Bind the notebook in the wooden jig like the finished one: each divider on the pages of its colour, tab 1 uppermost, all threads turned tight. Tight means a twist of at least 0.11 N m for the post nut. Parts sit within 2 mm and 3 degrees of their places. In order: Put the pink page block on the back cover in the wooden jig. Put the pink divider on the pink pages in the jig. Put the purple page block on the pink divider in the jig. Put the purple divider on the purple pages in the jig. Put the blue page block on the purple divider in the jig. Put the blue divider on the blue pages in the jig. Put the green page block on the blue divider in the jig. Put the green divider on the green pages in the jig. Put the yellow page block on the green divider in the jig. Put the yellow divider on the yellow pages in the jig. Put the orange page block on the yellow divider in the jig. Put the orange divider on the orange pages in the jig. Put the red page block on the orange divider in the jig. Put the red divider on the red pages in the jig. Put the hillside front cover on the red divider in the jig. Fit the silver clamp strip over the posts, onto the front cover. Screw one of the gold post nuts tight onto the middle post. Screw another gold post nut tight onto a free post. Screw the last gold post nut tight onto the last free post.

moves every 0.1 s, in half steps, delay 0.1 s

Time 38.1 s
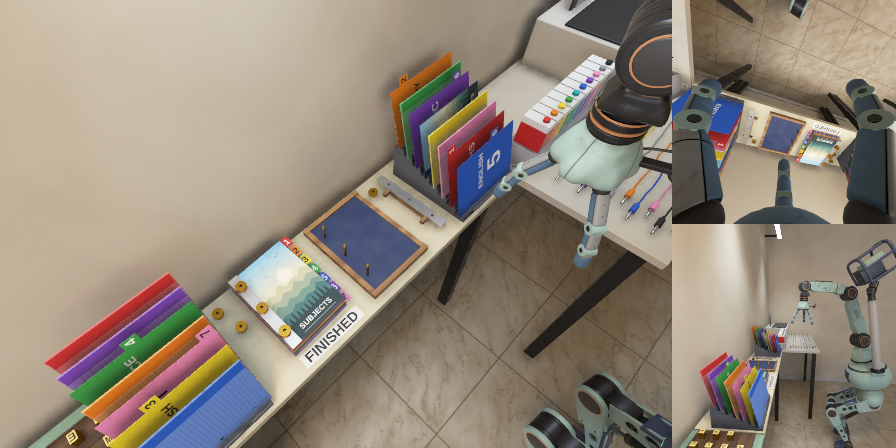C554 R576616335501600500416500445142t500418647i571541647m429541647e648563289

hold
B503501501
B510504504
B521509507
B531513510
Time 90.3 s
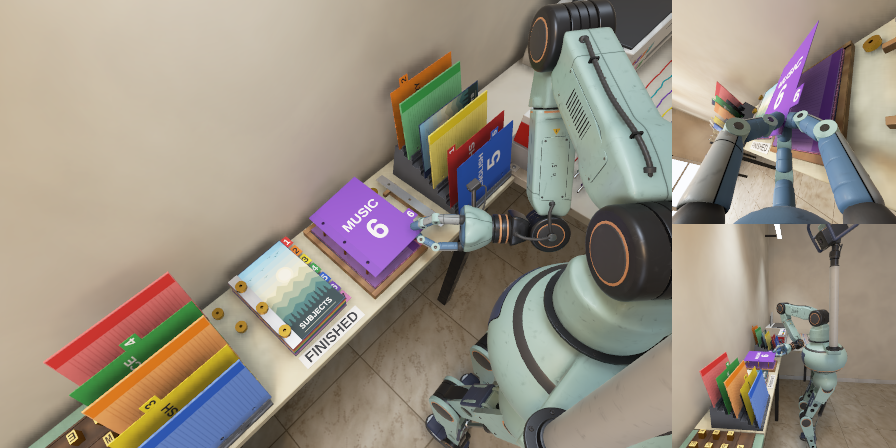C554 R535677370402513513514598511000t500493645i504503646m495503645e593594407

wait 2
R500504500
R500510500
R500512500
R500512500
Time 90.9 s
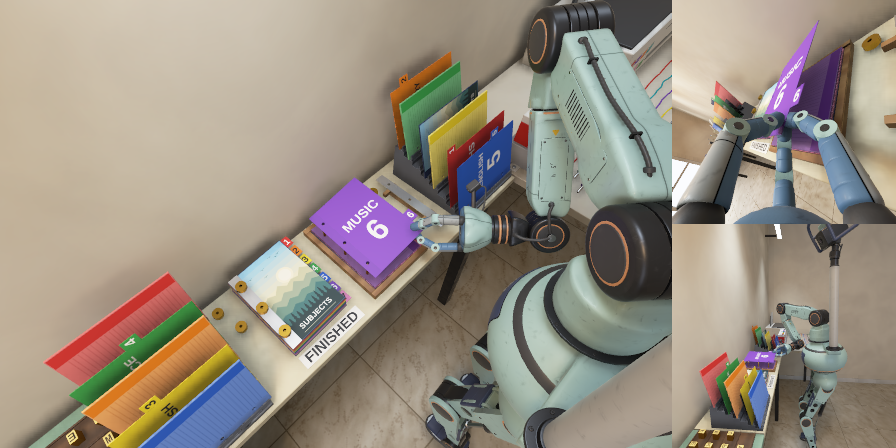C554 R535678370402513513514598511000t500493645i504503646m495503645e593595407

R500514500
R500518500
R500524500
R500526500
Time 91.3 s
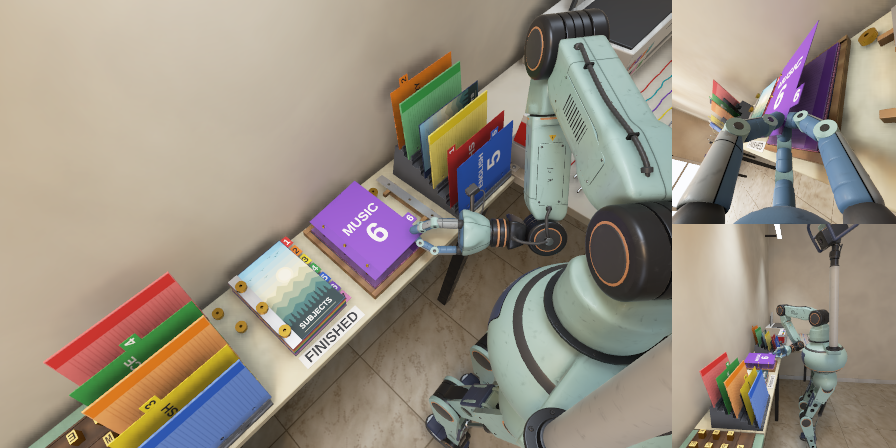C554 R535680370402513513514598511000t500493645i504503646m495503645e593599407

R500522500
R500516500
hold
hold
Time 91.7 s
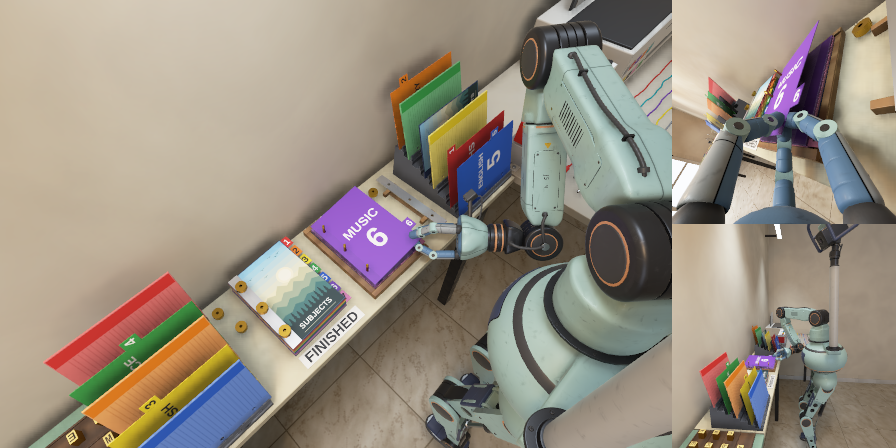C554 R535686370402512513514598511000t500493645i504503646m495503645e592604407

hold
Rt500516491i480488485m520488485
Rt500501500i499500500m501500500
Rt500498500i502501500m498501500
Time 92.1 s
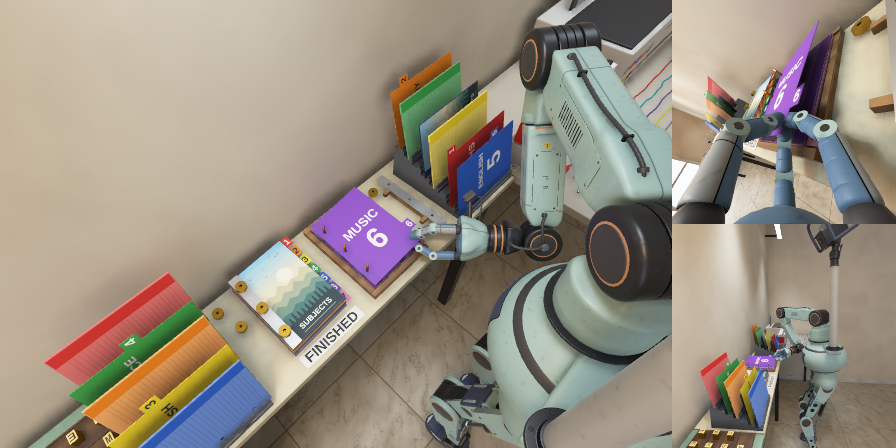C554 R535686370402513513514598511000t500492646i505503646m495503646e592604407

Rt500497499i503502499m497502499
Rt500492499i508504499m493504499
Rt500491500i508503500m493503500
Rt500495501
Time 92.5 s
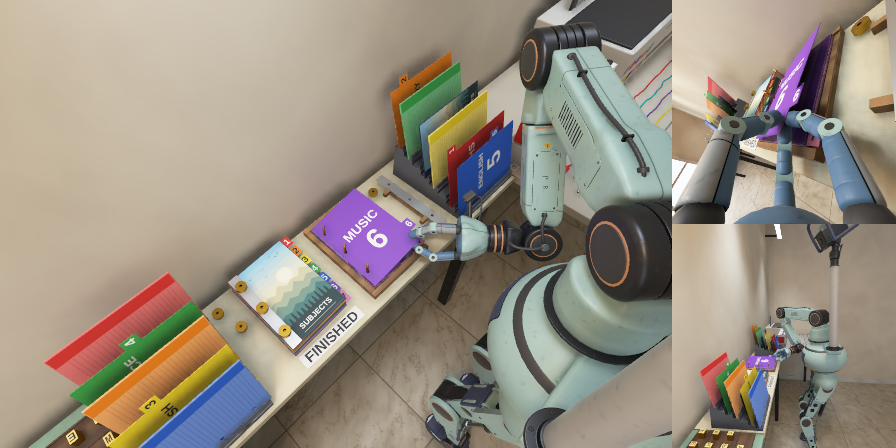C554 R535686370402513513514598511007t500487646i509506646m491506645e592604407

Ri503501501m497501501
hold
hold
R514498495502498499500i501500500
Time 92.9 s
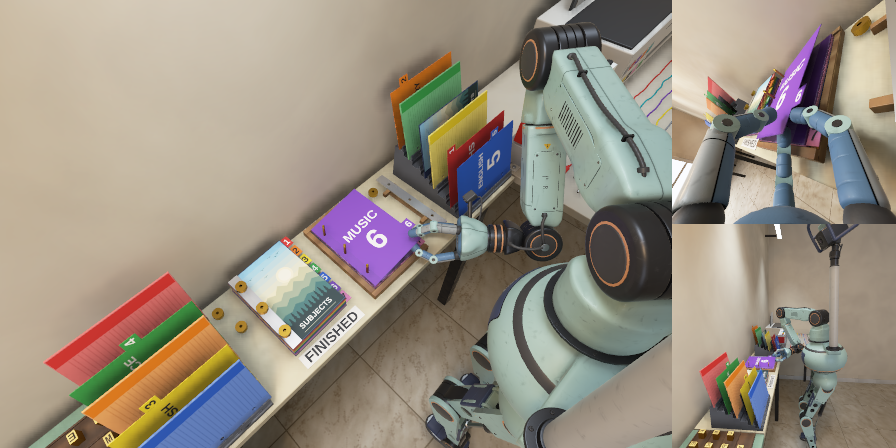C554 R535686370402513513514598511018t500482647i515509646m486508646e592604407

R538492487504494499500
R542482480511488499500
R519474474518480496500m499500500
R483466469524472496500
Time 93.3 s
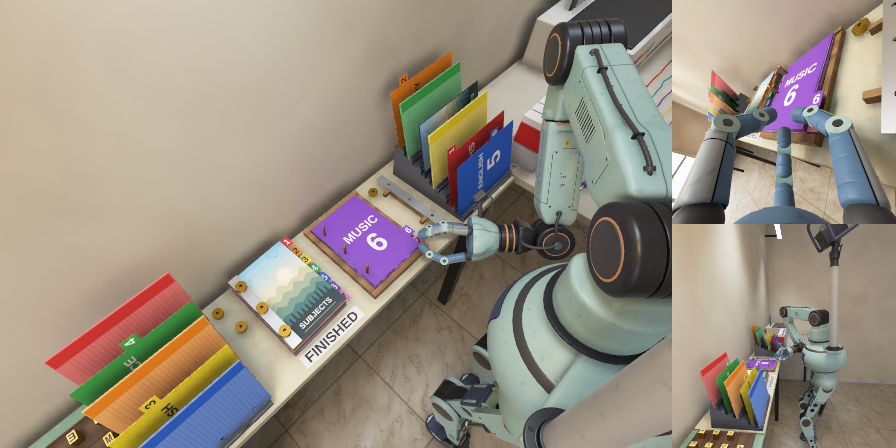C554 R540685368401513511514598514019t500482647i515509646m485508646e604602407

R450462464528466495500
R426460460532464496500
R416460457534464497500
R409460453534464497500
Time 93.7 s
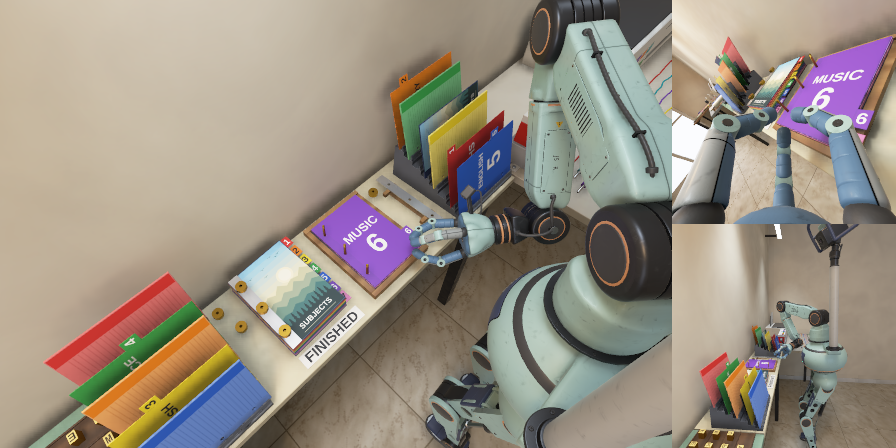C554 R533676359402516489511591539019t500482647i515509646m485508646e588588405

R407462453533466498500
R406462450533466498500
R405462446536466497500
R406462440538468498500
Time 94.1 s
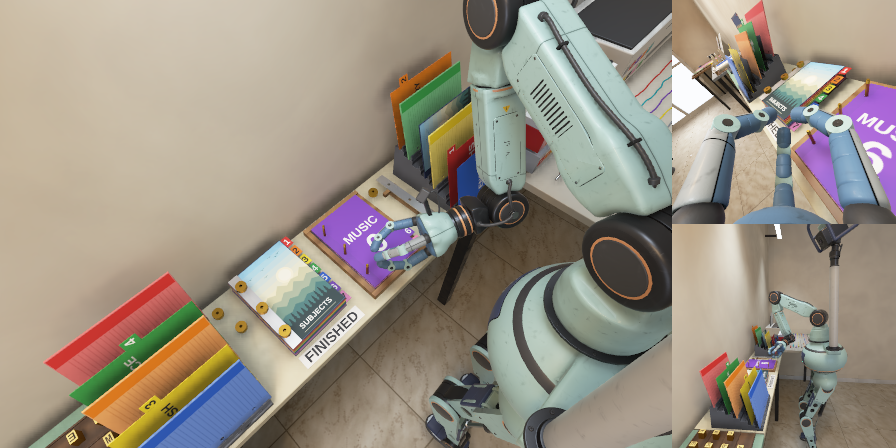C554 R513668348408524468499578563019t500482647i515509646m485508646e557570391

R409462437536470497500
R408460434536470495500
R409460430538470496500
R408462426538472496500
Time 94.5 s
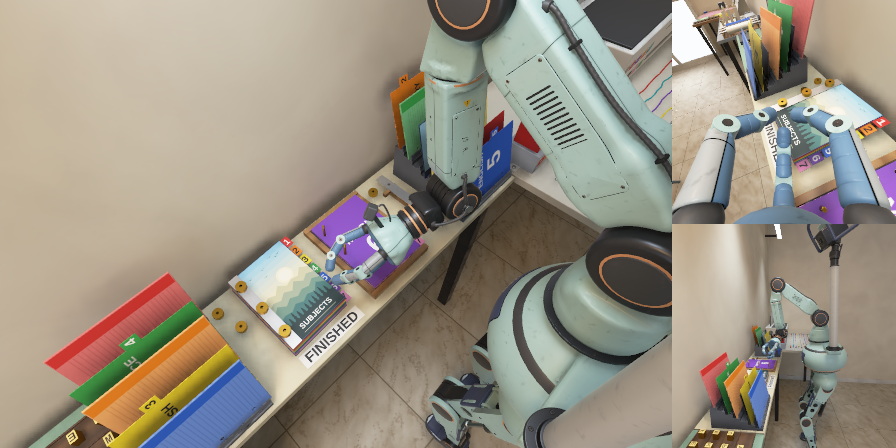C554 R492660333419538456483558580019t500482647i515509646m485508646e541549364

R408464426538472496500
R408466424538470496500
R409470422536470495500
R413482421535472495500
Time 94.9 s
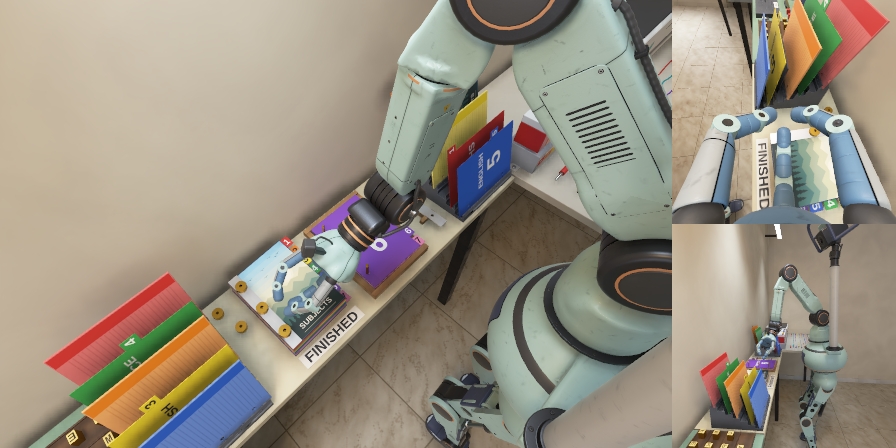C554 R475653318429552452468536587019t500482647i515509646m485508646e540536339

R421500423534474497500
R437518434528478497500
R457532450519484497500
R478538465511490499500
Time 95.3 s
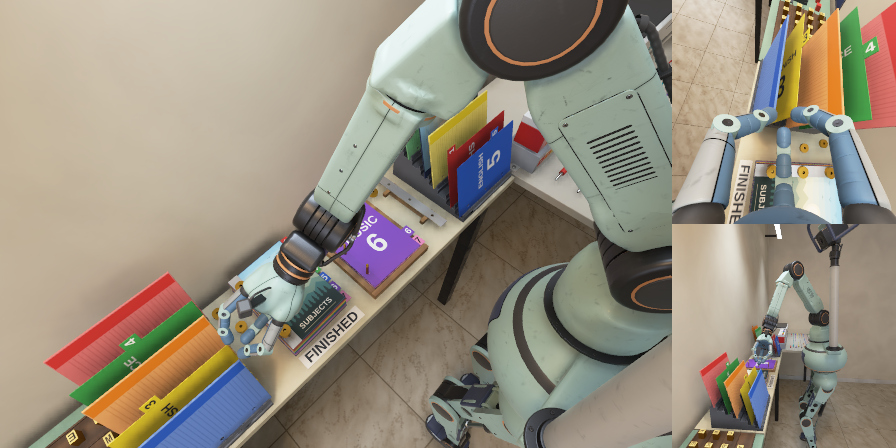C554 R456653300442567454449513585019t500482647i515509646m485508646e536535326

R493536480
R500528492502500501500
R503518497
R502510499
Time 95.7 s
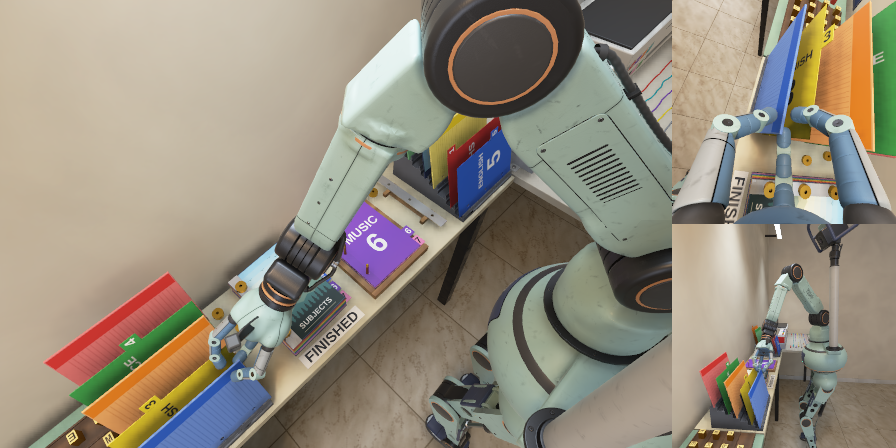C554 R453660295445570455445509583019t500482647i515509646m485508646e530540323

hold
hold
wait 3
Rt500505500i496498500m504498500
hold
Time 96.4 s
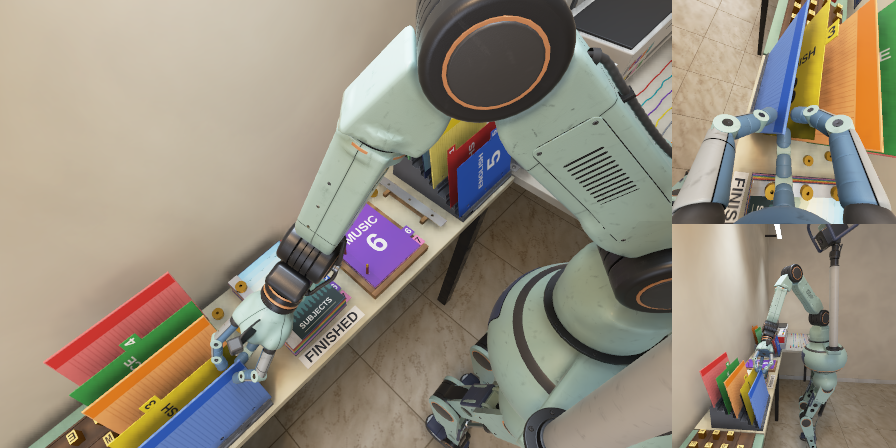C554 R453661294444570456445509583019t500482647i515509646m485508646e530541323

Rt500505500i496498500m504498500
Rt500505500i496498500m504498500
Rt500505500i496498500m504498500
Rt500500499i495497500m505497500
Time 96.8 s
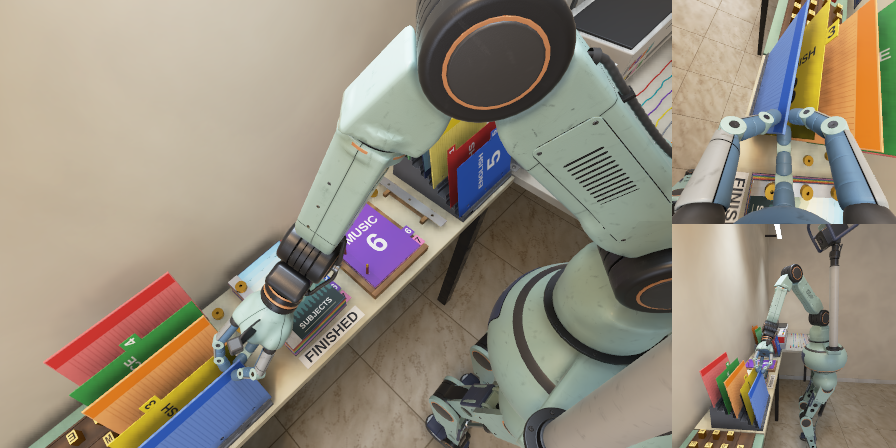C554 R453661294444570456445509583010t500487647i512507647m488507647e530541323

Rt500499499i495497499m505497499
Ri494496499m506496499
Rt500508497i492495495m508495495
Rt500521489i478487482m522487482
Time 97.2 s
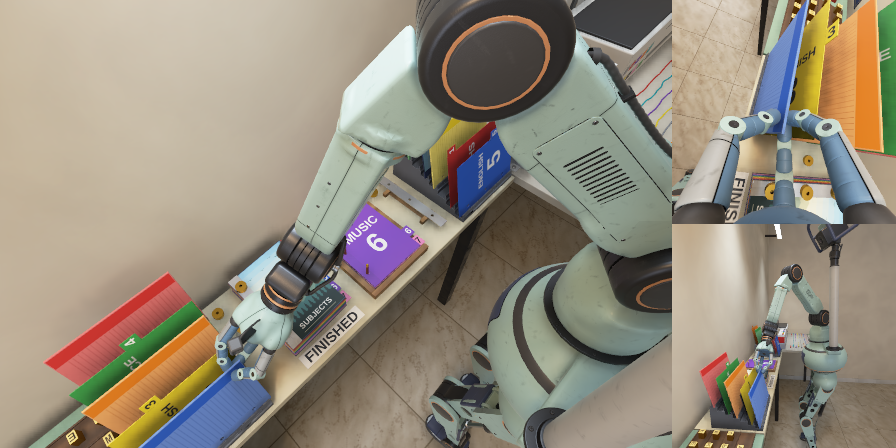C554 R453661294444570456445509583005t500487647i507505647m493505647e530541323

Rt500531480i467481467m533481467
Rt500532477i465479463m535479463
R500496500
R499488504
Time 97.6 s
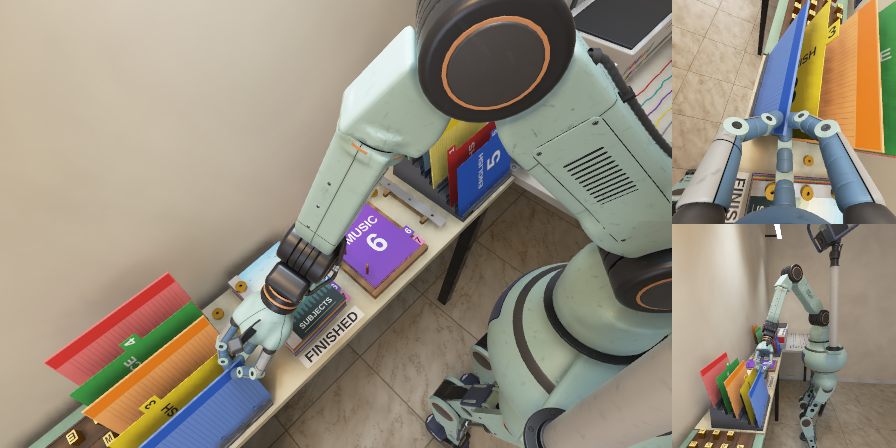C554 R453661294445570455445509583000t500491646i505504646m495504646e529541323

R501474511
R503460519
R513450530496502501500
R526446544492504500500
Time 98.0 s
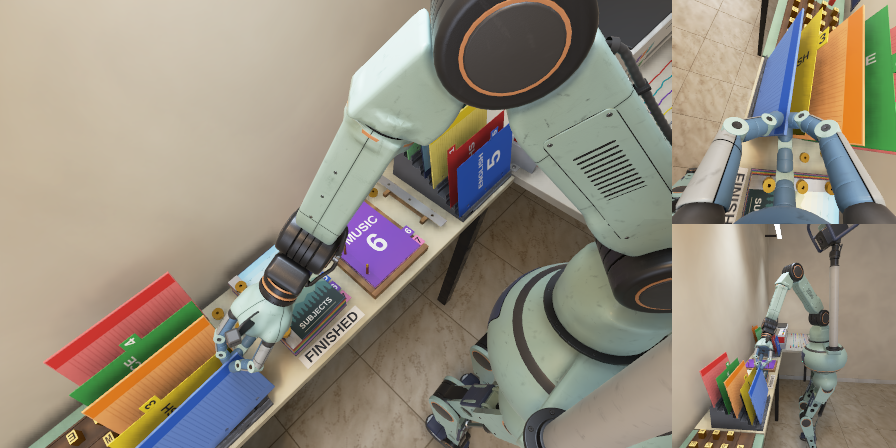C554 R454656296445570455445509583000t500491645i505505646m495505646e533537324

R544452559487508501500
R565464569483510502500
R579478577481510501500
R587490579479512501500
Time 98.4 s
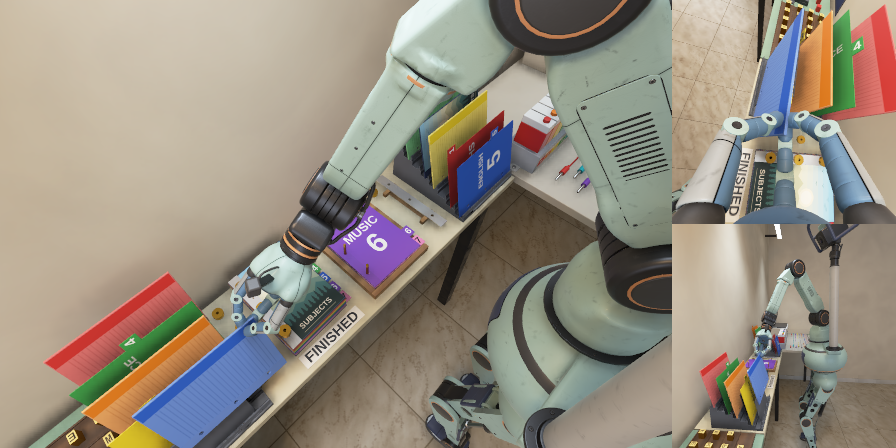C554 R463646308442566452449517584000t500491645i505505646m495505646e544530330

R594498576477514500500
R596502575475516502500
R599508573473518501500
R597514573473520501500
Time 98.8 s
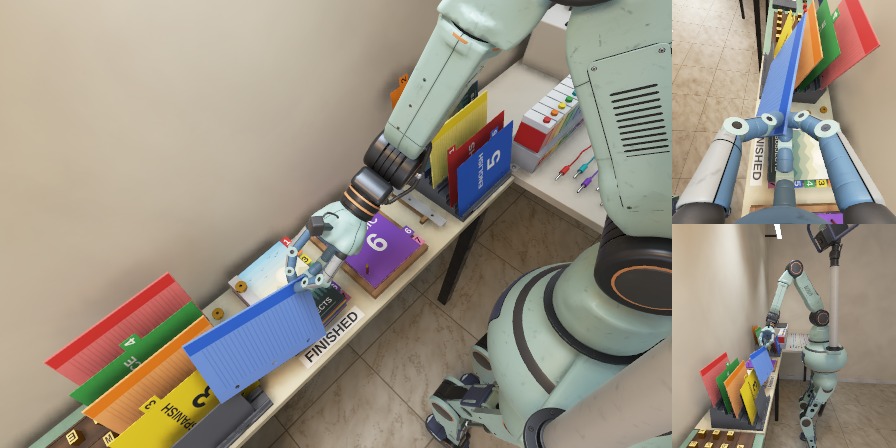C554 R483644325436557448458531585000t500491645i505504646m495504646e552528342

R591516571470522503500
R586520568468526504500
R577522562466528503500
R568524555465530505500
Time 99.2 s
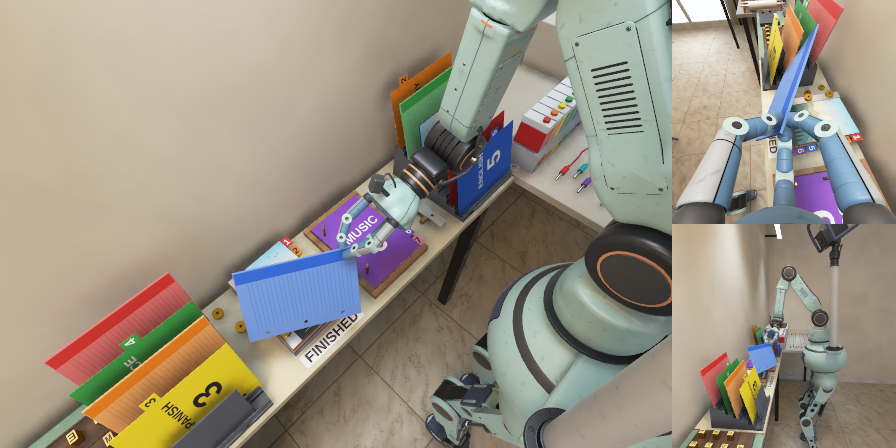C554 R502647340426544449471549583000t500491646i505504645m495504645e558534359

R556526548465532505500
R549528542465532505500
R546528539465532505500
R542528536465532505500
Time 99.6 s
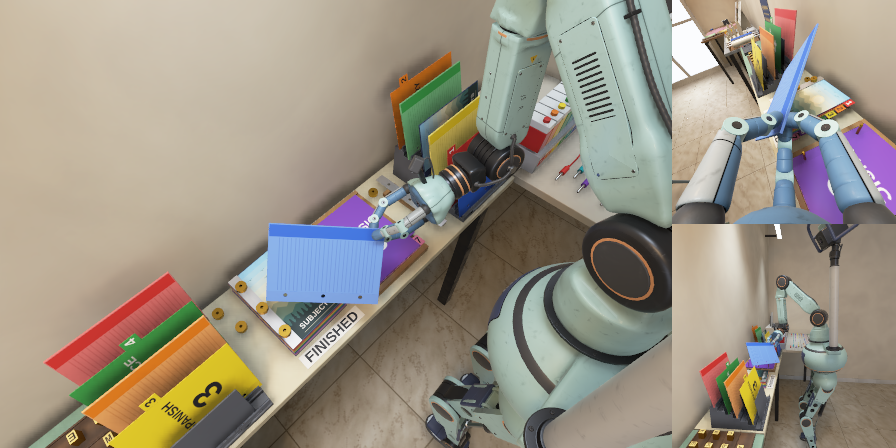C554 R513651351415530457486566574000t500491646i505504645m495504645e566547379

R539530531465532507500
R538530529467534508500
R538528529467534506500
R537530526465534505500
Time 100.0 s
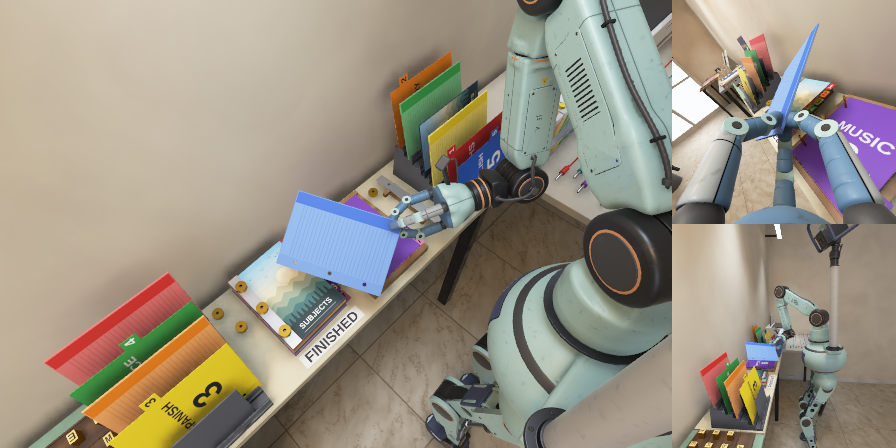C554 R523658359404515475500585553000t500491646i505504645m495504645e576563394

R535532524465532505500
R535536524468532504500
R532540521470530504500
R527542515474526504500
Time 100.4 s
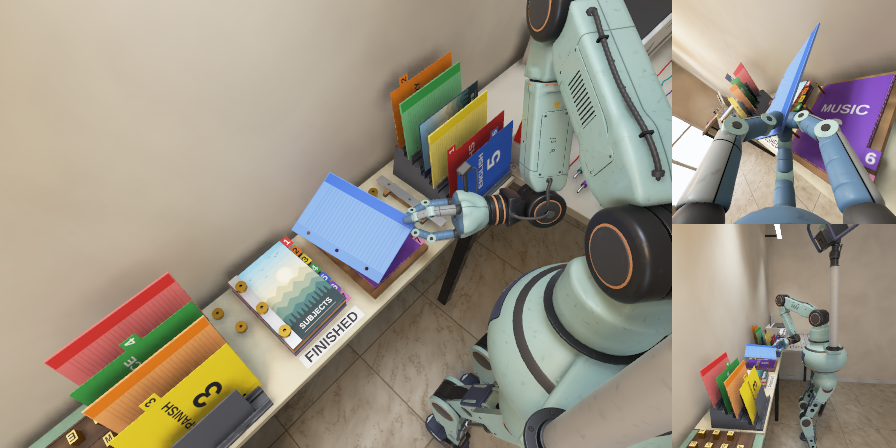C554 R531664366400509497507595529000t500491646i505504645m495504645e587580403

R520536511481520501500
R513528507487514501500
R505518503491508502500
R502508501
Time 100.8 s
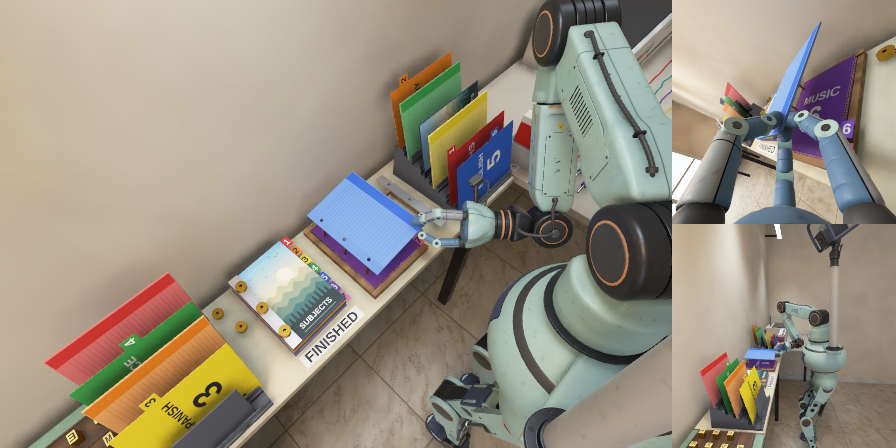C554 R535672369401508511509599512000t500491646i505504645m495504645e594593406

hold
hold
R500506500
R498512501
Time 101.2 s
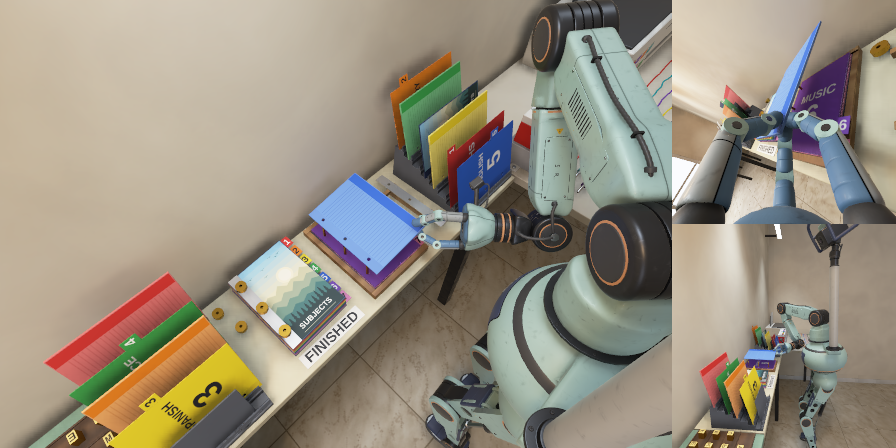C554 R536673369401507512509599510000t500491646i505504645m495504645e594594407

R498516501500502500500
R498514501
R500510500
R500504500
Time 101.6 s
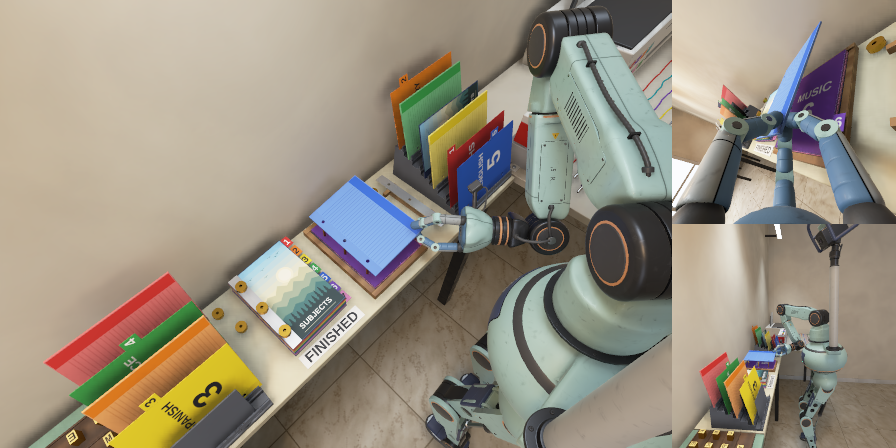C554 R535676369401508513509599510000t500491646i505504645m495504645e593598407

hold
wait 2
R500502500
R500506500
R499508498
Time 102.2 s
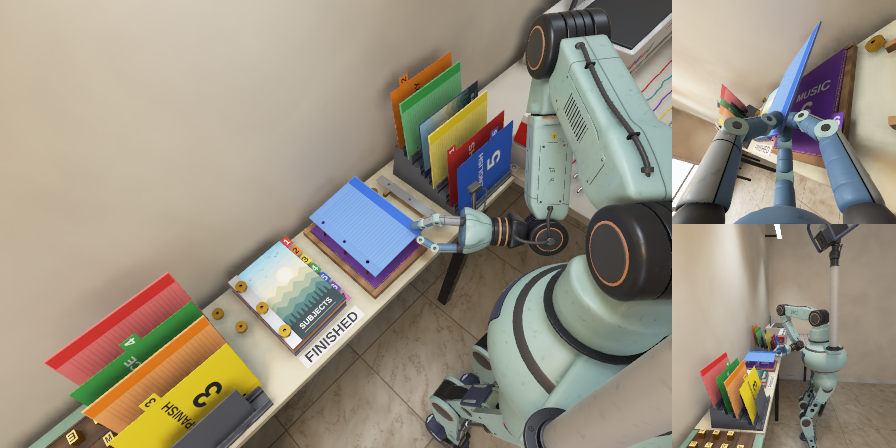C554 R535677370401508513509599510000t500491646i505504645m495504645e593598407

R499510498
R500514500
R500516500
R500520500
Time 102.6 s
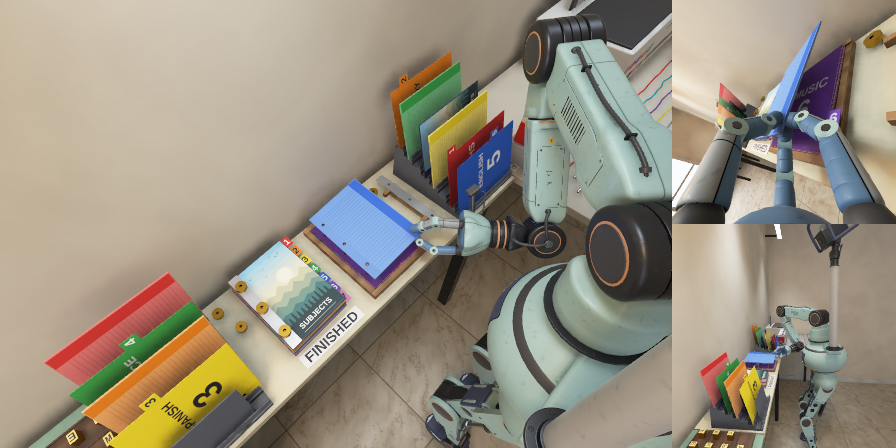C554 R535680369401508513509599510000t500491646i505504645m495504645e593601407

R500524500
R500522500
R500516500
R500508500
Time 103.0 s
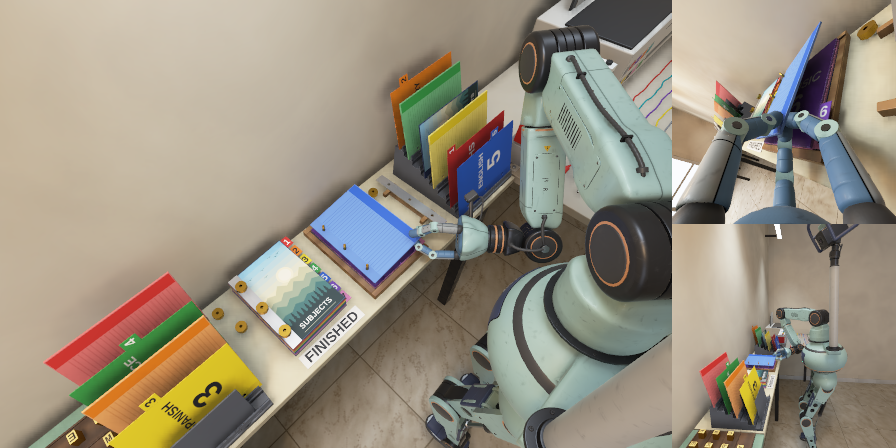C554 R535684369401508513509599510000t500491646i505504645m495504645e593606407

hold
hold
Rt500524484i472483475m527483475
Rt500509495i489493493m510494493
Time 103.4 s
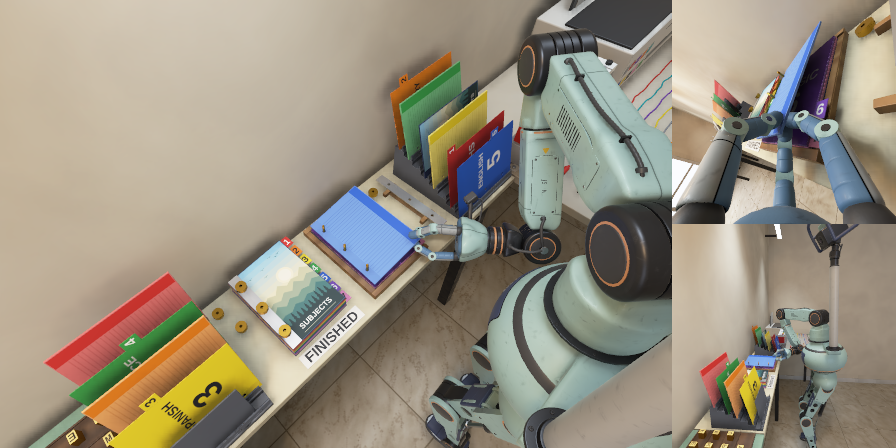C554 R535685369401508513509599510000t500491646i505504645m495504645e592607407

Rt500499500i501500500m499500500
Rt500497500i503502500m498502500
Rt500496500i504502500m496502500
Rt500493499i507503500m493503500
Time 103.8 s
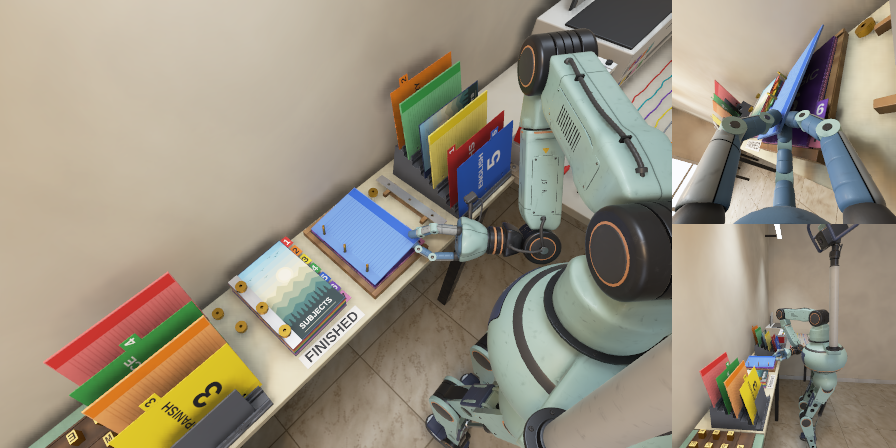C554 R535685369401508513509599510004t500488647i507505646m493505646e592607407

Rt500494500i507503501m493503501
Rt500498501
Rt500500501
Rt500501500m498500500
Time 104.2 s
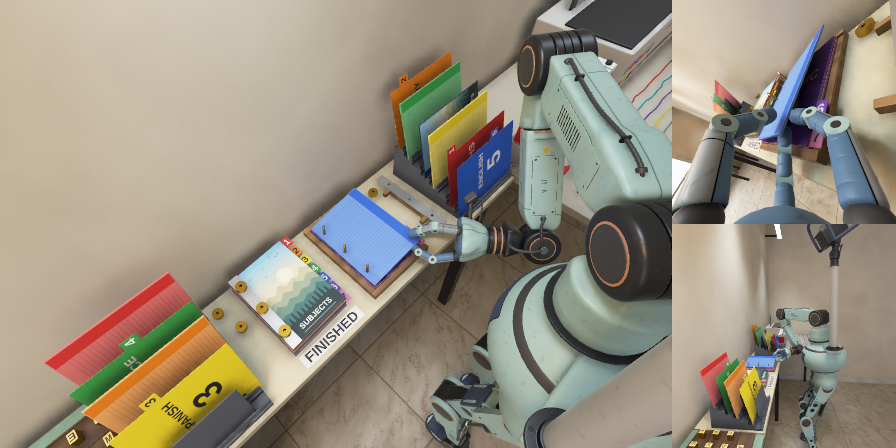C554 R535685369401507513509599510017t500482646i513509646m487508646e592607407

R506500500
R537494499502496499500
R568486499507492498500
R583478507514488495500
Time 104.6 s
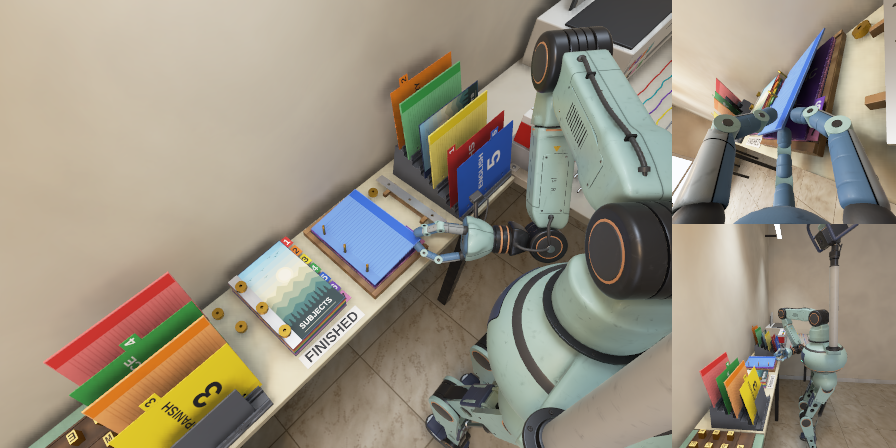C554 R540684369401508512509599512019t500483646i515509647m485509647e598606407

R582470518520482493500
R573460530527474491500
R566454538534468490500
R559452544536468489500
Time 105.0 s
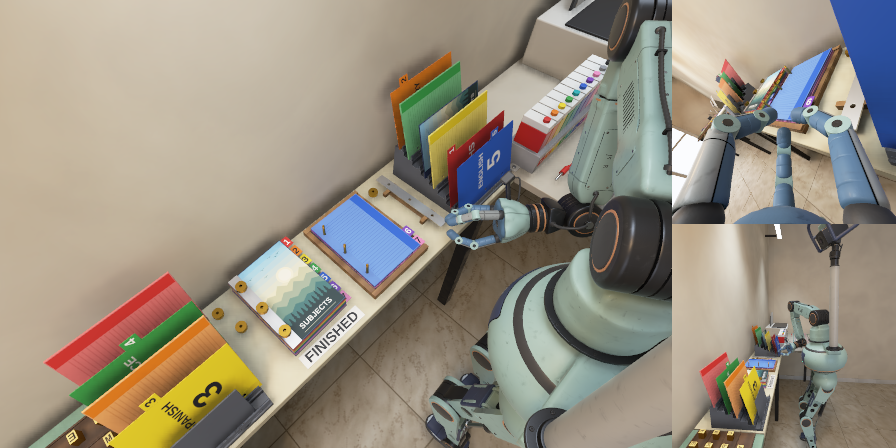C554 R557677373401512499511595530019t500483646i515509647m485509646e621590402

R550454546534468488500
R545454549534466490500
R540456552536466491500
R538458553536468491500
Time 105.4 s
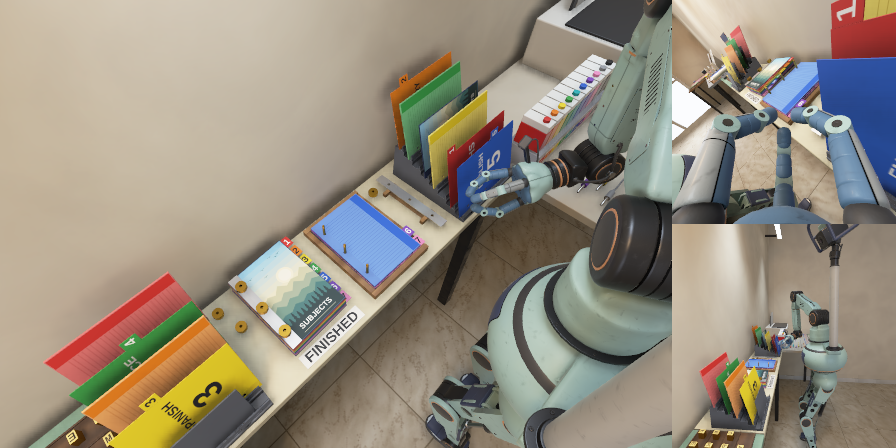C554 R568667383405523479507582556019t500483646i515509647m485509646e621568395

R536460553536468491500
R536462553534468490500
R534462552534468490500
R531464554534468490500
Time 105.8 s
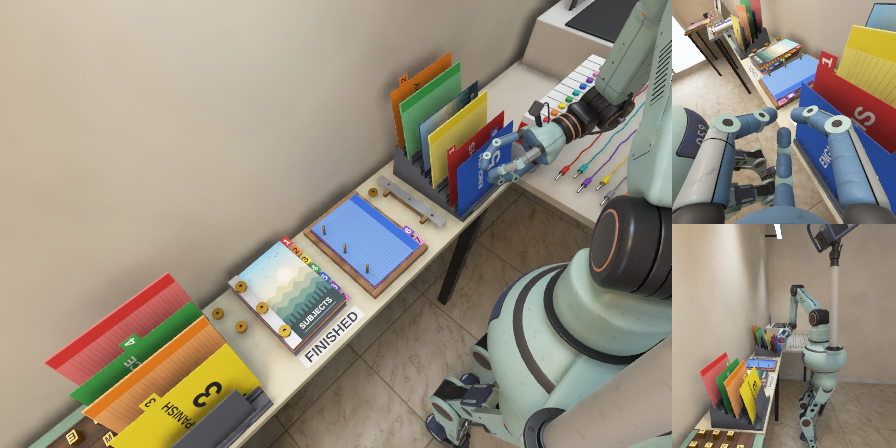C554 R576659394414538464496564577019t500483646i515509647m485509646e616556389

R531466556534468490500
R531470556534466490500
R528472557536466491500
R526474559536468491500
